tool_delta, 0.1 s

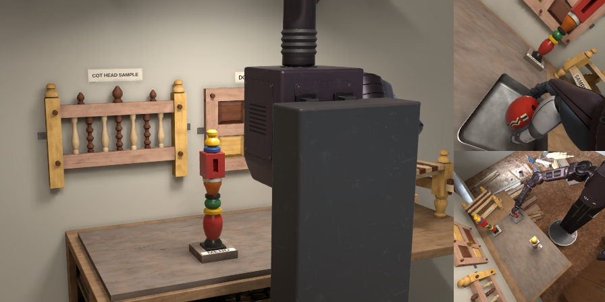R 367 553 1736, 0 100 0, -21 0 98, 68, tips 12 -1 105, 20 80 106, 5 80 105, -8 34 54, -18 33 48. Base. Camera 631, 0 19 98, 100 0 0

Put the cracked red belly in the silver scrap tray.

R500500470500500500507t500496500i500504500m500504500r500500501l500500501
